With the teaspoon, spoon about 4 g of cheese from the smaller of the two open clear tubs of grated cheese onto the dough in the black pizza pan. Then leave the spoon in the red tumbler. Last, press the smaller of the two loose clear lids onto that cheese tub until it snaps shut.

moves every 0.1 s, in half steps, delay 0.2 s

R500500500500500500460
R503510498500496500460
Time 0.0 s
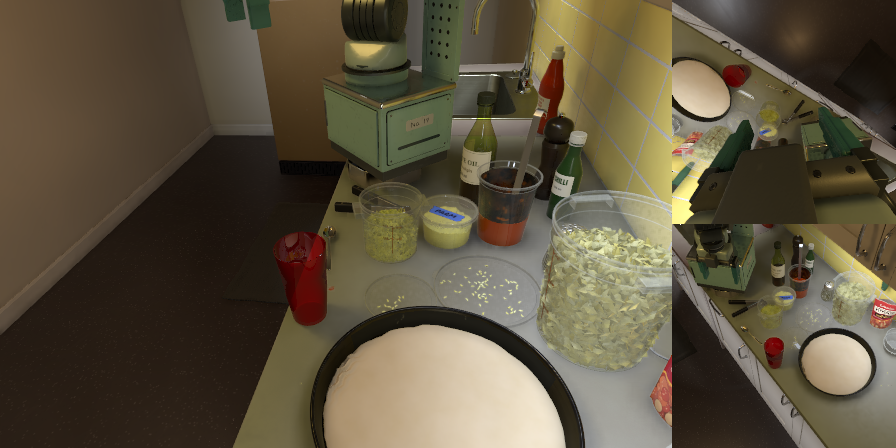C534 R462527427500600500451500587094e503451495

R507526496500490500460
R513558490500480500460
R519590486500470500460
R526614482500462500467
R529624482500458500500
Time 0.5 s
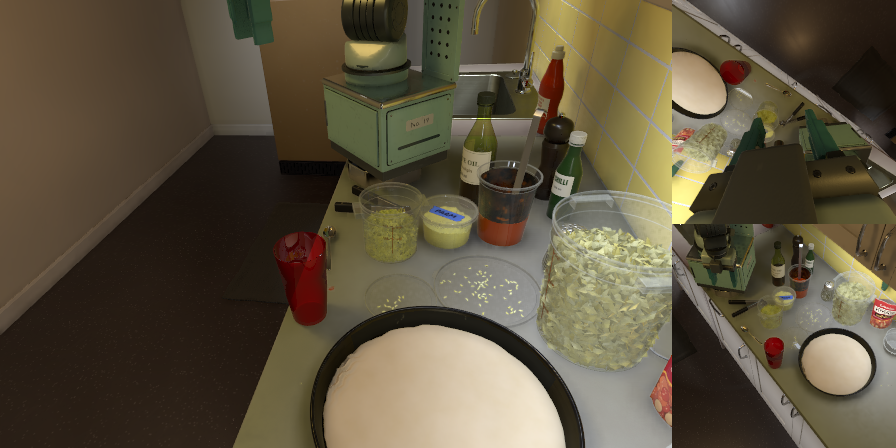C534 R464536426500600500442500582052e503452494

R531630481500454500500
R528630481500454500500
R528628481500456500500
R528626481498458501500
R526622482498460501500
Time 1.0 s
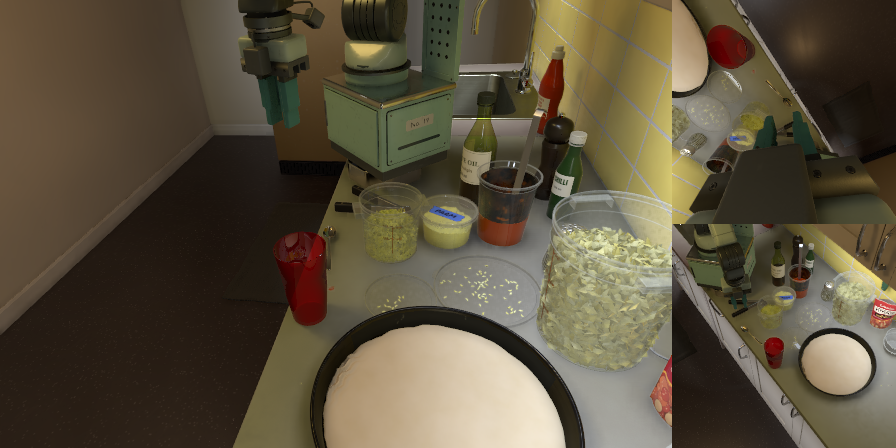C534 R471568421500600501416500554026e497457481

R523618484500464500500
R519610486500470500500
R519606489499472498500
R517606490499474498500
R514604489500476500500
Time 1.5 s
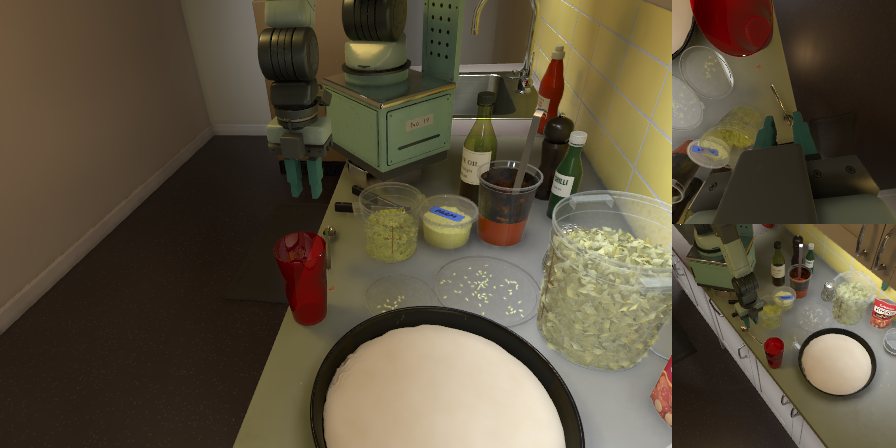C534 R477598417500600500403500525026e489470462

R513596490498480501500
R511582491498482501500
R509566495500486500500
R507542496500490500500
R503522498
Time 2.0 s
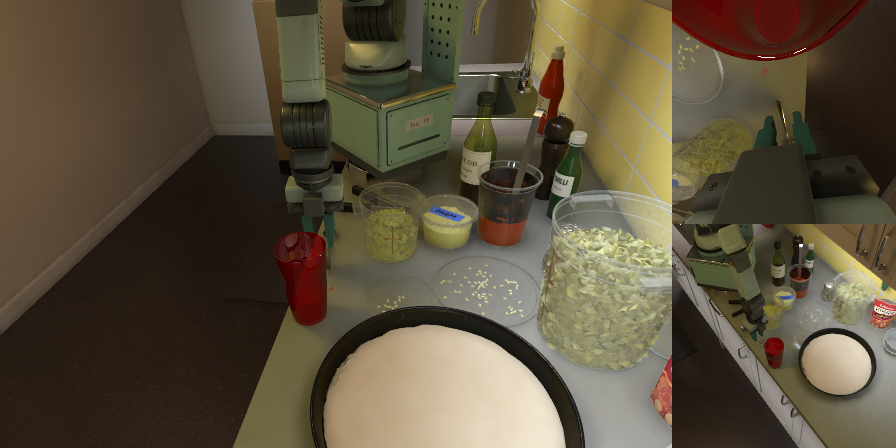C534 R480621415500600500400500507026e485488446

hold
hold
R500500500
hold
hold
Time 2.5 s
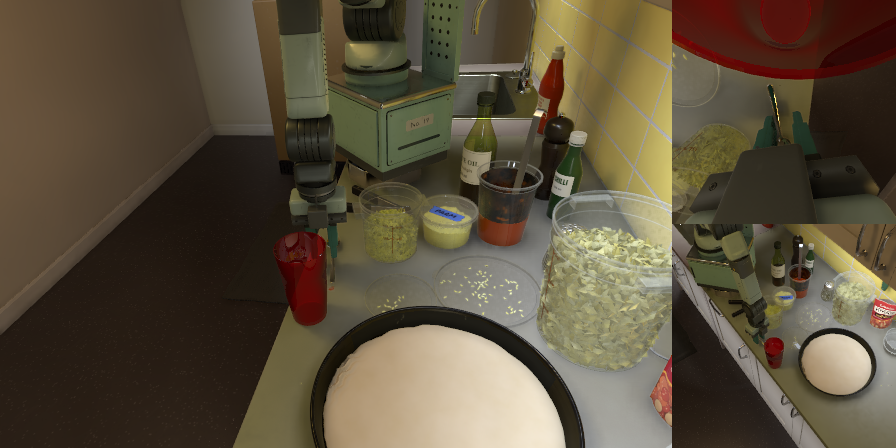C534 R481627414500600500400500502026e485492443

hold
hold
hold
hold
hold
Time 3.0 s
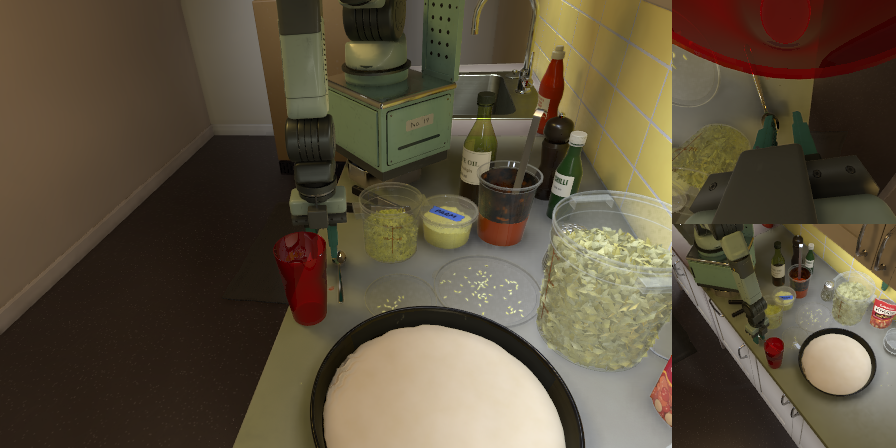C534 R481627414500600500400500503026e485492443

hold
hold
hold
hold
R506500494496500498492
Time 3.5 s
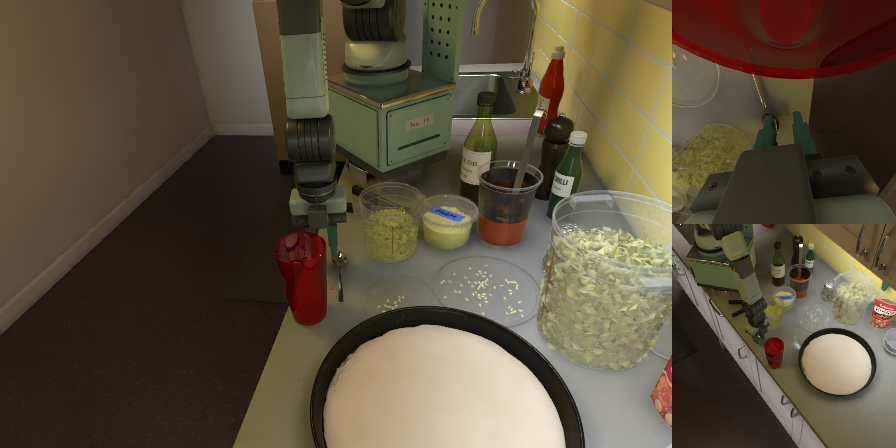C534 R481627414500600500400500503026e485492443

R512500486494498494500
R522500475491496489500
R528500469491496485500
R526500470491498485500
R517498478491498489500
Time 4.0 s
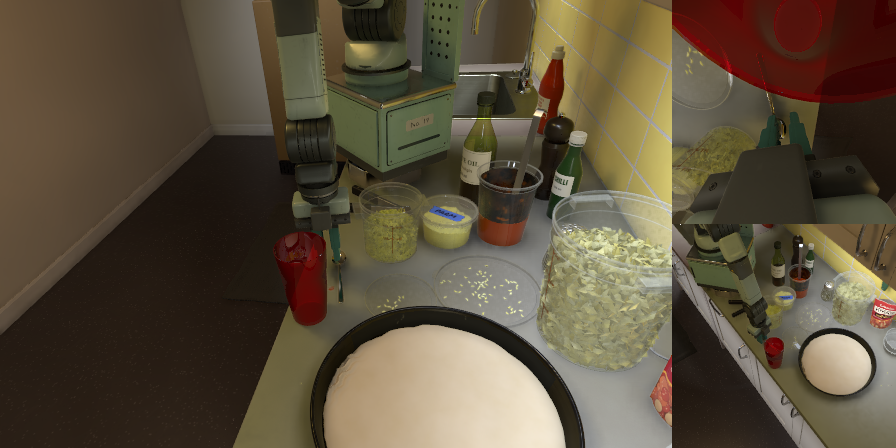C534 R484627410505600496400505501018e483493444

R508498490
hold
R502500499
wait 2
R500506500
R500510500
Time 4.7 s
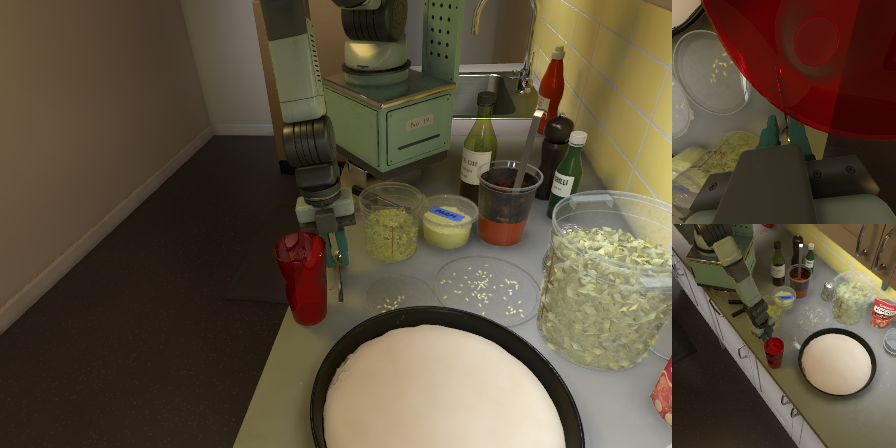C534 R488627407512599491401512499018e477495445

R500512500
R498510501
R498510501
R500510500
R500512500
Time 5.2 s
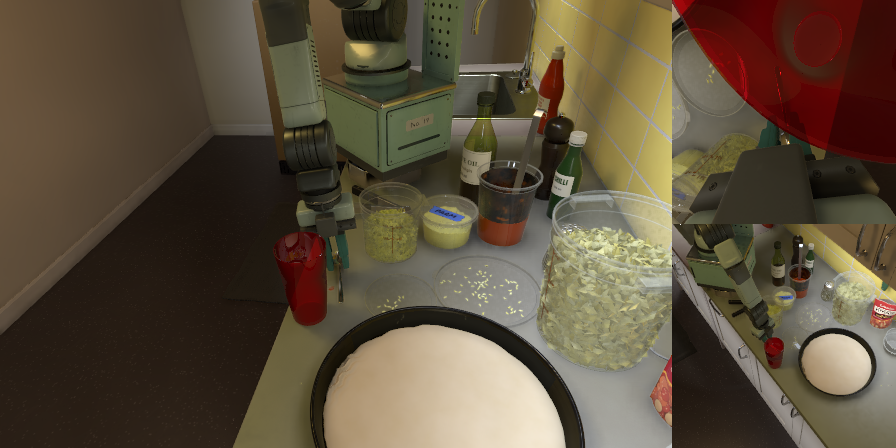C534 R488629407512599491401512499018e477496444

R500512500
R500512500
R500510500
R500508500
R500508500
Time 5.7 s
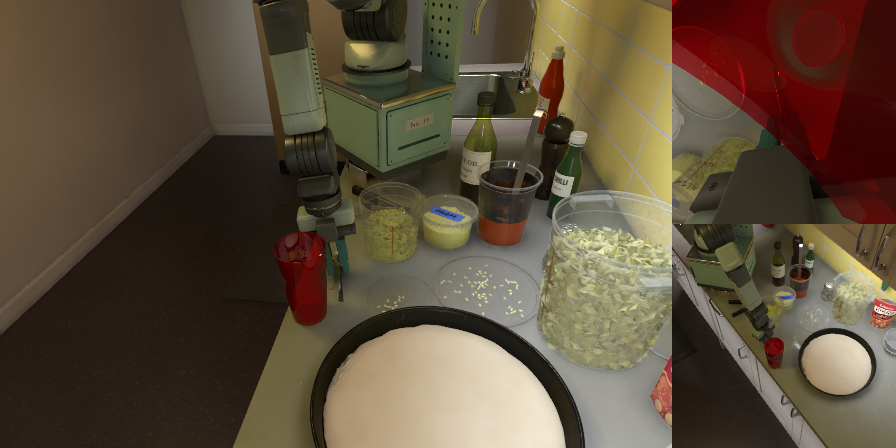C534 R487632407512599491401512499018e477499443

R500508500
R500508500
R500508500
R500508500
R500500500
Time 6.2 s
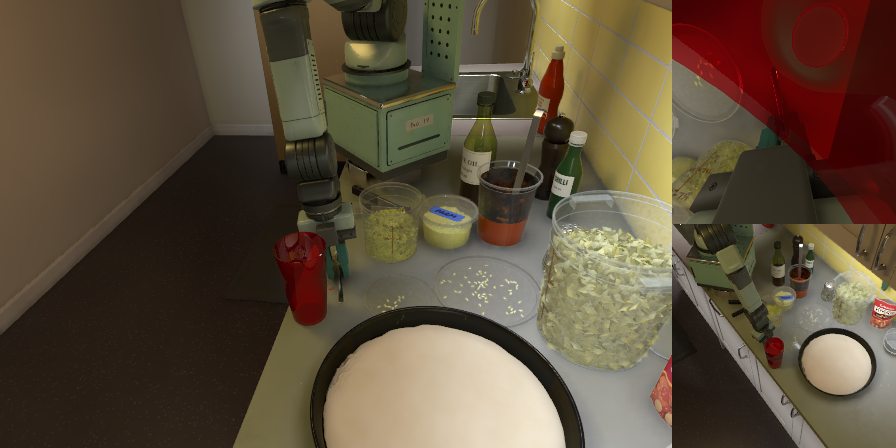C534 R487634407512599491401512499018e477500442

hold
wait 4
R500500500500500500482
R500498500
hold
hold
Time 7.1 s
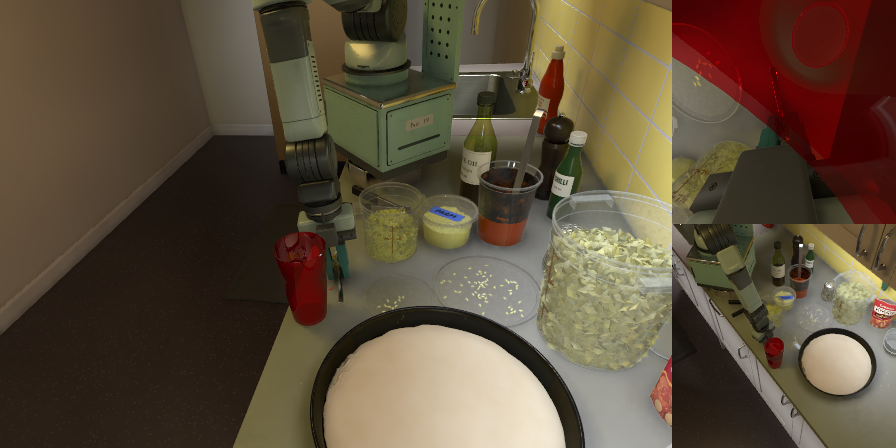C534 R487634407512599491401512499018e477501442

hold
hold
hold
R500490504
R498478508501502497500
R495466515
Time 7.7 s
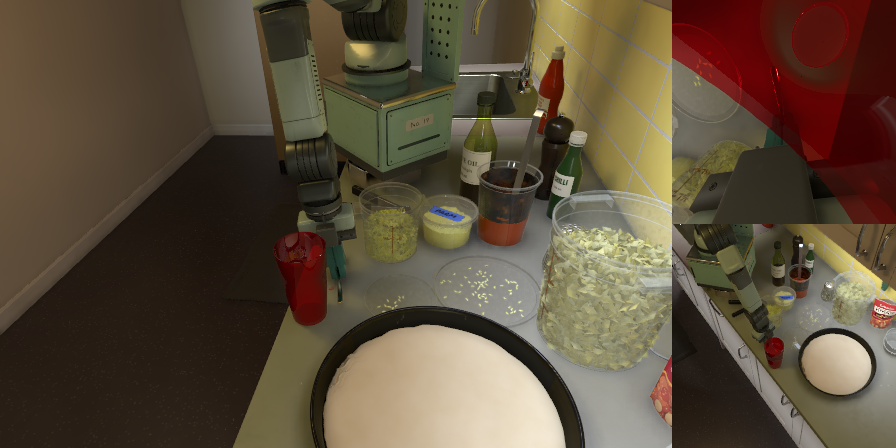C534 R487634407512599491401512499005e477500442

R493462523500504500500
R489474540500508500500
R484486554500512500500
R480496564500514500500
R482500563500514500500
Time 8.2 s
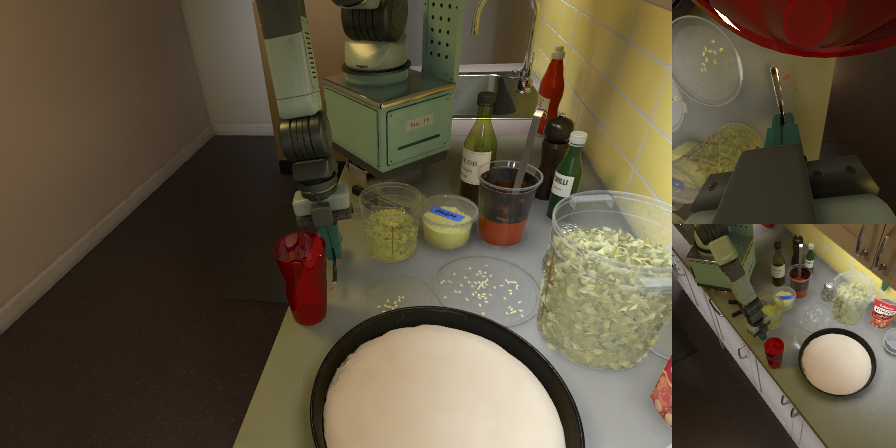C534 R485627414512599491401513504005e475493447

R485506549502512499500
R490512534502508499500
R496518516
R499522505
R500524500
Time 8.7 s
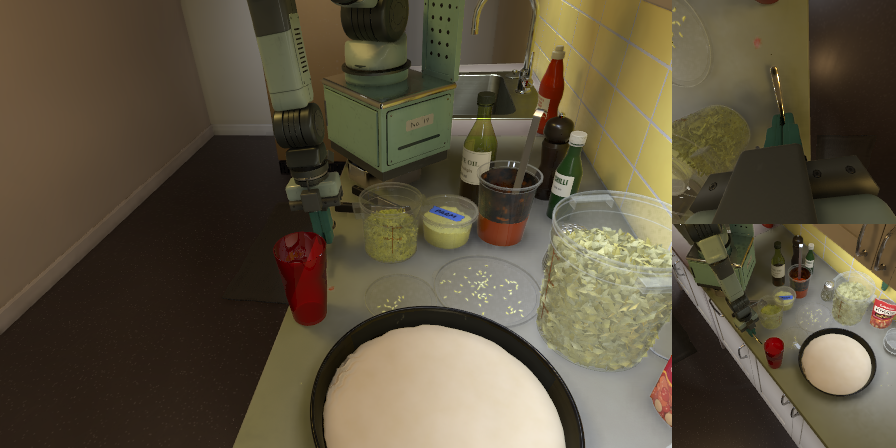C534 R482628426512599490402513513005e471491452

R500522500
R500518500
R499514498498500501513
hold
hold
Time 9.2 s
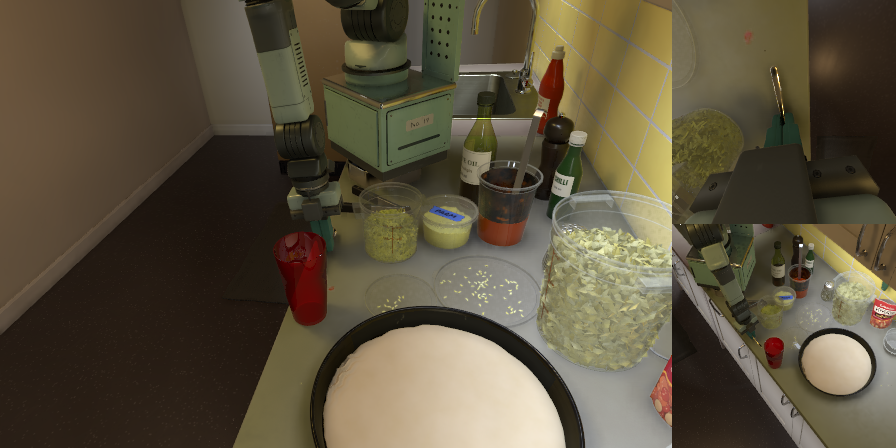C534 R482634426512599490402513513005e470495449

hold
hold
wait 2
R501494502
R501486502
R502474499
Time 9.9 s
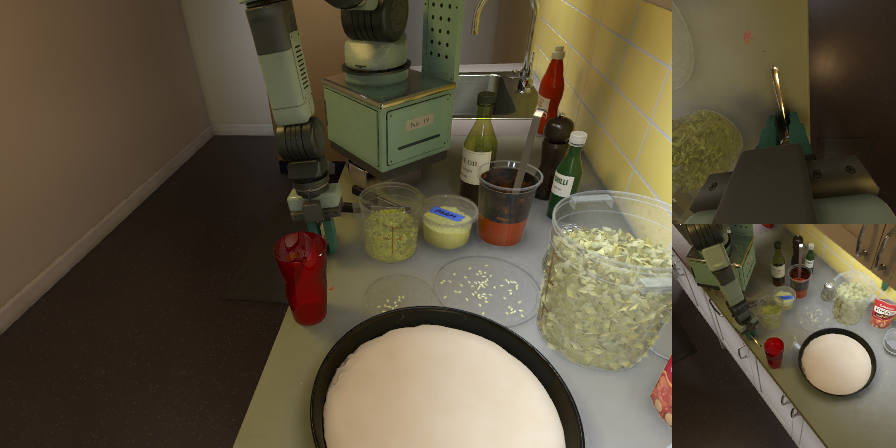C534 R482634426511599489402513513018e470496449

R499466494503500501508
R497468483505500504500
R495476473507500508500
R494490464508500509500
R494498455511500510500
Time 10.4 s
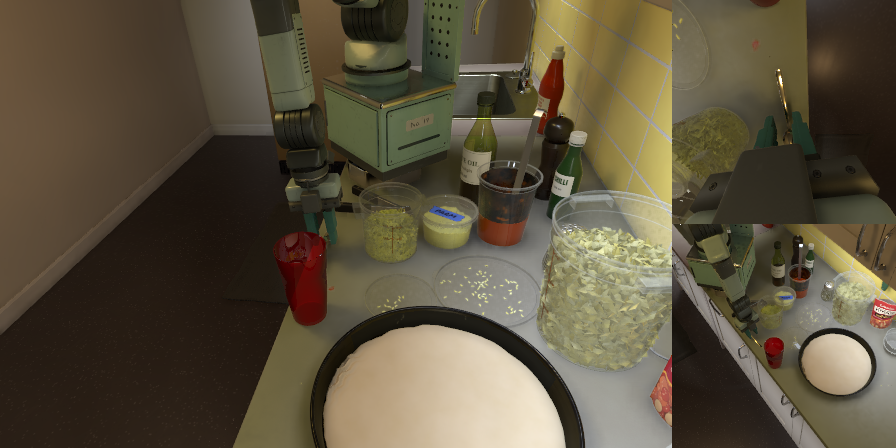C534 R482627424509599491401511513026e473491451

R494504452511500510500
R494506455508500509500
R494508466504500507500
R498506478502500503500
R498502489
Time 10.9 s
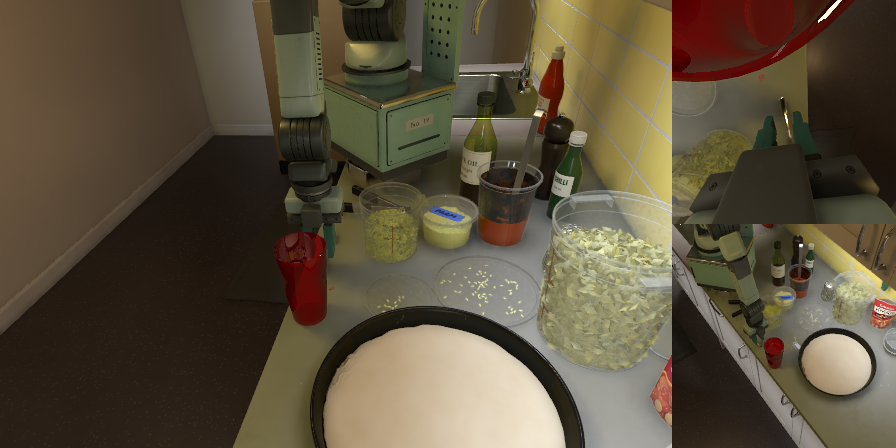C534 R480627413501600499401501514026e484492444

hold
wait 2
R498502501
R495504499
R490506499500502500500
R489506497
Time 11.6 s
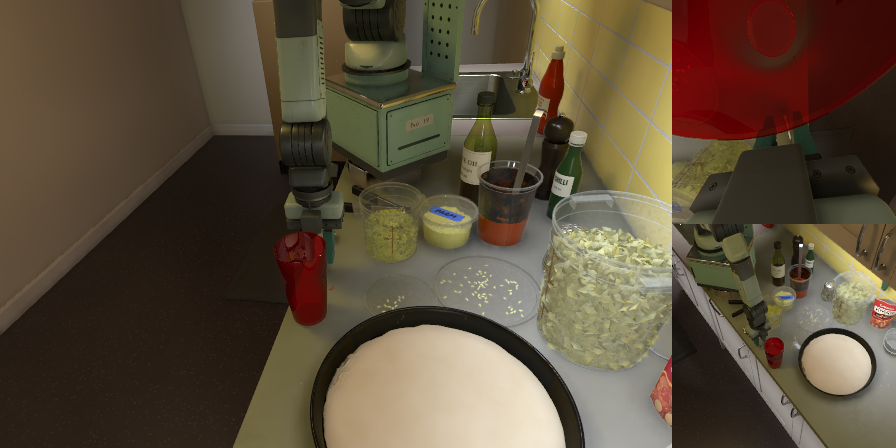C534 R480628411501600500401501514026e485494442

R489508497
R489508497500502500500
R489506497
R492506498500502500500
R496508498
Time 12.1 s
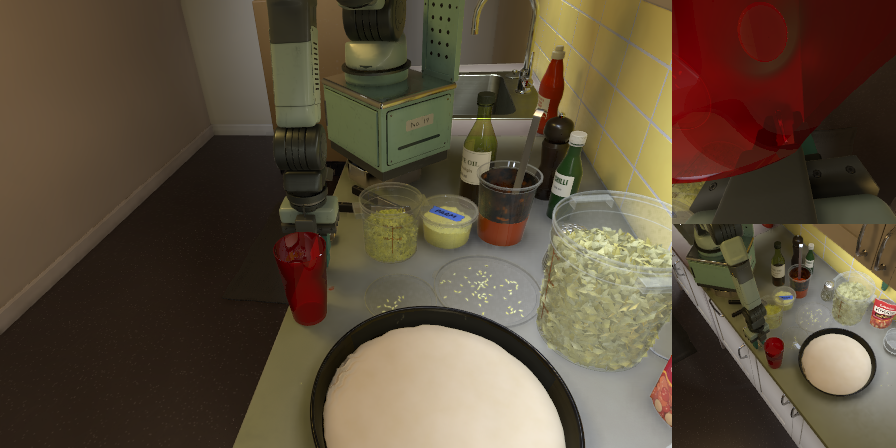C534 R477630410501600500401501515026e483496442

R499510498
R500512500
R500512500
R500510500
R500508500
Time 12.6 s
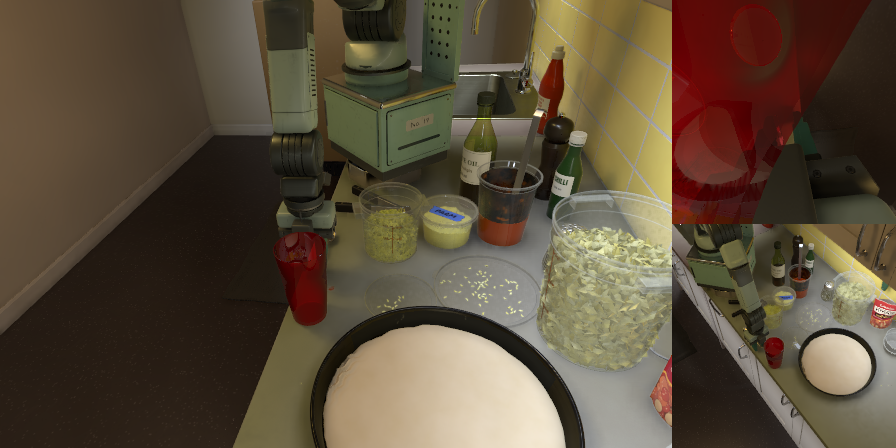C534 R476632410501600500401501516026e482498441

R500508500
R500508500
R500506500
R500506500
R500508500
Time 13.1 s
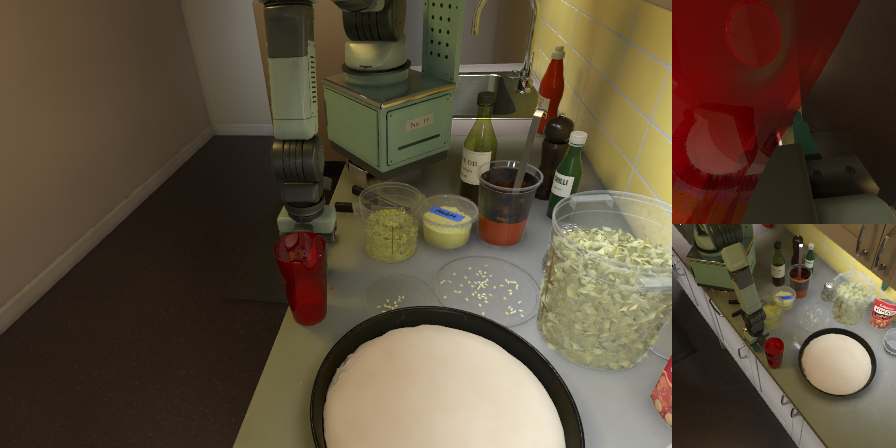C534 R476634410501600500401501516026e482500440

R500508500
R500500500
hold
hold
hold
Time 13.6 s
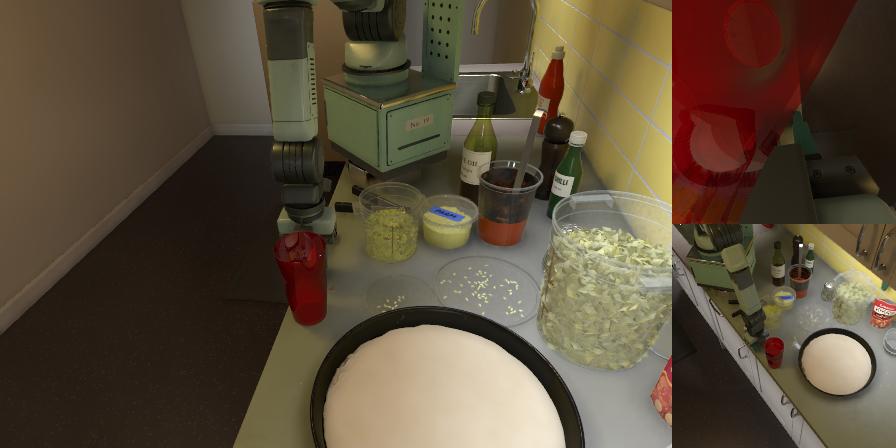C534 R476634410501600500401501516026e482500440

hold
hold
hold
hold
hold
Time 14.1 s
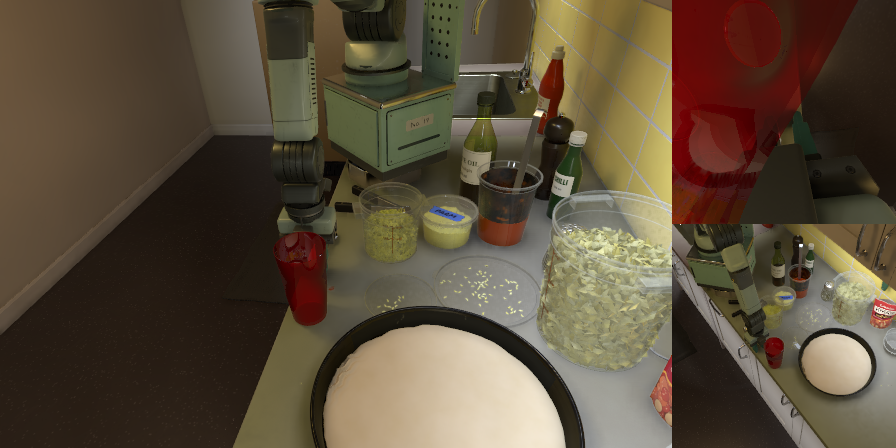C534 R476634410501600500401501516026e482500440

R500498500
R502494499
R506490499
R512490500
R516492500
R519496500
